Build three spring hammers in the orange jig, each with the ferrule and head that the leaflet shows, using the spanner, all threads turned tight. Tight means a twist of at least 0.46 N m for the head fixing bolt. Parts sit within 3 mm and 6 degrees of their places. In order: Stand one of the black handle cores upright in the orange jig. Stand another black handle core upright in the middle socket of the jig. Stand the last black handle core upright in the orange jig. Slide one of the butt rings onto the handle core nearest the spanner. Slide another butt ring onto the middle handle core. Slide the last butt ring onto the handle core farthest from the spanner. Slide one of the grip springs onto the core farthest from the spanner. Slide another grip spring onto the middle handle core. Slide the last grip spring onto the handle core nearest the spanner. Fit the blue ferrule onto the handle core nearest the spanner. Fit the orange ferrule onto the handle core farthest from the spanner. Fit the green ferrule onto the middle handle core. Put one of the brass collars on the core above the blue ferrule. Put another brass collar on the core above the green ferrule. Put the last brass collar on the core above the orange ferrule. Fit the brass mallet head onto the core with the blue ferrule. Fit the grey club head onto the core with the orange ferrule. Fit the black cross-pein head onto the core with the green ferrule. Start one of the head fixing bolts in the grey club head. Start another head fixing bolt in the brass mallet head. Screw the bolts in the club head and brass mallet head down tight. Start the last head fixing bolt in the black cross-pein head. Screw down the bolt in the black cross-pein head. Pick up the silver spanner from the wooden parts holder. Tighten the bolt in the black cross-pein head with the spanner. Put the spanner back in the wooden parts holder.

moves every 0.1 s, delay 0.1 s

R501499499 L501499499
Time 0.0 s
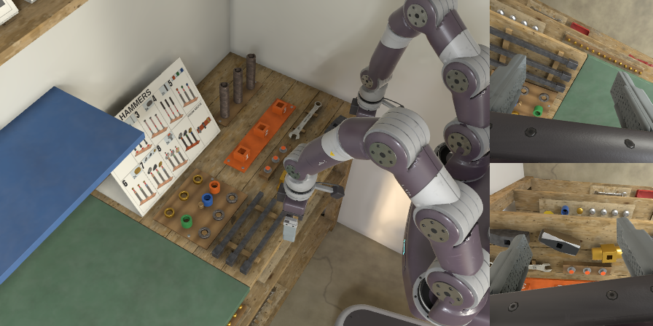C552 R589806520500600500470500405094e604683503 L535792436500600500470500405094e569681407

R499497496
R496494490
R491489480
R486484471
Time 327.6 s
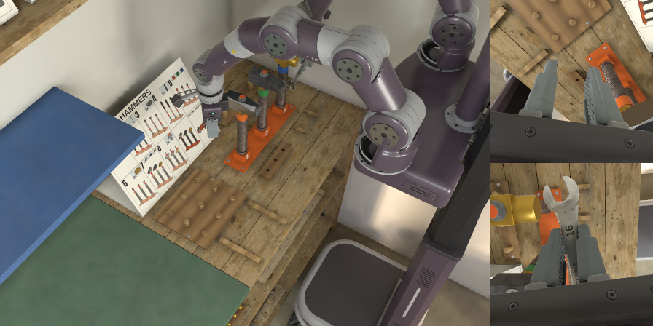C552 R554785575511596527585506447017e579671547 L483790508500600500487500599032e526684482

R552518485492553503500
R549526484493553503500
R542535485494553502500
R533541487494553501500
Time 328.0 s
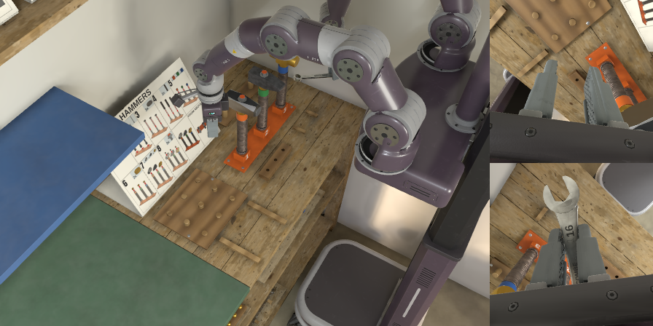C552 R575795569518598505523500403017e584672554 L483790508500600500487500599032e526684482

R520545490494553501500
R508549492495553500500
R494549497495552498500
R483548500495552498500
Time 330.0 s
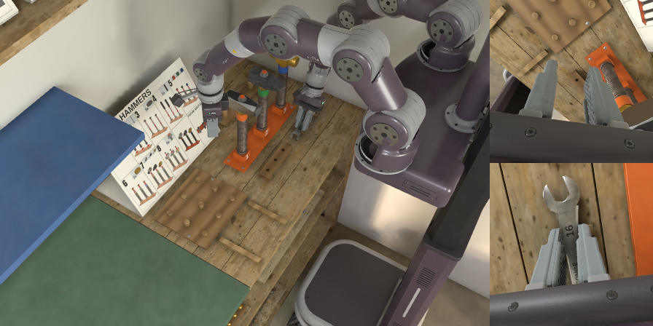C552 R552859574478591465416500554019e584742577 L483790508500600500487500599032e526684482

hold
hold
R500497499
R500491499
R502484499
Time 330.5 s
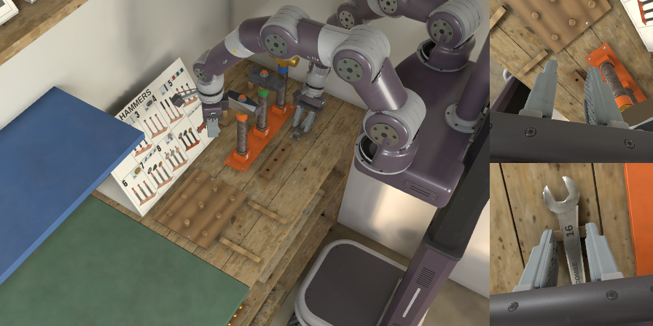C552 R552859574478591465416500554032e584742577 L483790508500600500487500599032e526684482

R507475496
R514468491
R521464486
R527464483
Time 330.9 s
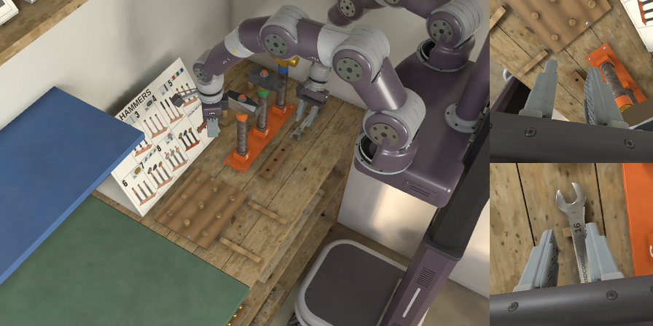C552 R555849573478591466416500554032e583731578 L483790508500600500487500599032e526684482

R529465481
R527469482
R521477486
R513486491
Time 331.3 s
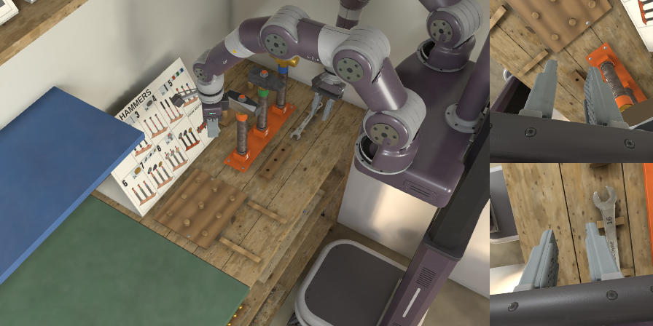C552 R566835566477591466416499554032e588714577 L483790508500600500487500599032e526684482

R507493495
R503497498
hold
hold
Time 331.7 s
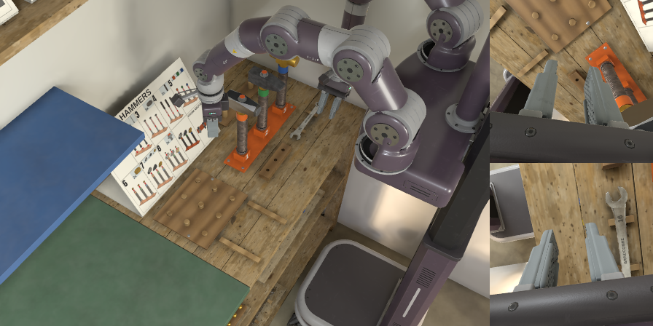C552 R569831564478591466416500554032e590711576 L483790508500600500487500599032e526684482

hold
hold
R500499499
R500499498
hold
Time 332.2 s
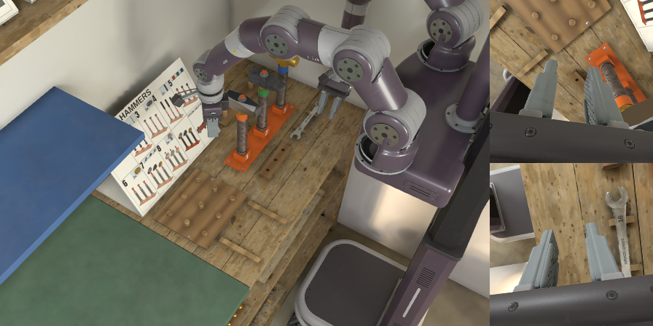C552 R569831564478591466416500554032e590711576 L483790508500600500487500599032e526684482

hold
hold
hold
hold
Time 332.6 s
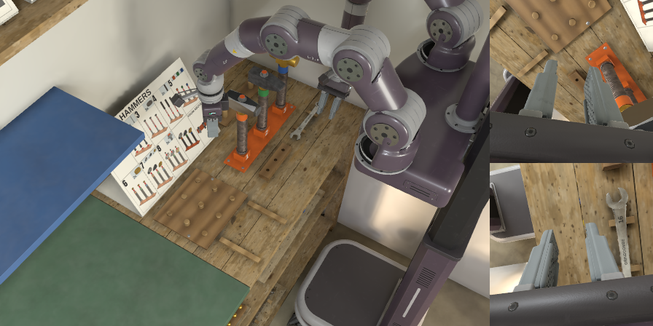C552 R569831563478591466416500554032e590711576 L483790508500600500487500599032e526684482

hold
hold
hold
hold
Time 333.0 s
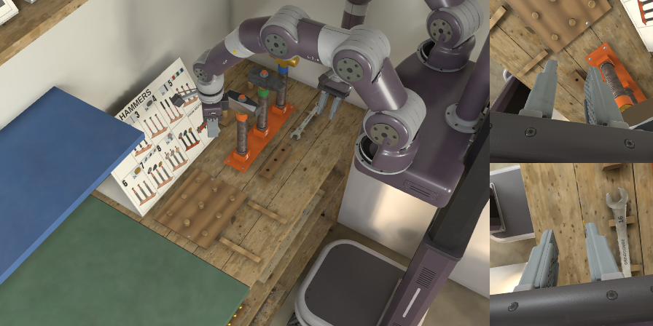C552 R569831563478591466416500554032e590711576 L483790508500600500487500599032e526684482

done
